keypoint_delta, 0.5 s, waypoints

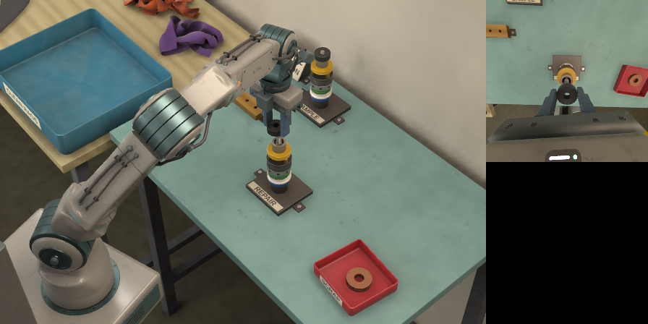R 27 1232 1262, 1 100 0, 72 0 -69, 39. Camera 1455, -3 73 68, 100 4 0

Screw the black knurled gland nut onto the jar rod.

R503514504509500493495500508
